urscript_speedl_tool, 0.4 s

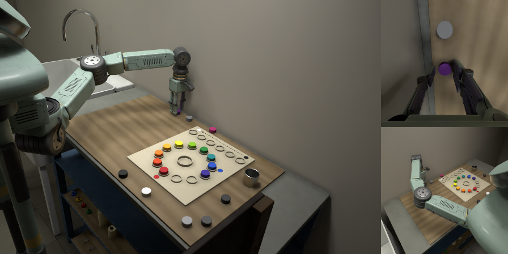R -3 638 1244, 0 100 0, -71 0 -70, 40. Base. Camera 678, 5 51 86, 100 -9 0

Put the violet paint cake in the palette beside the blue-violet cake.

speedl(in_tool([0.000, 0.000, 0.009, 0.00, 0.00, 0.00]), a=5)
rq_move(208)
set_base([0.000, 0.000, 0.000])
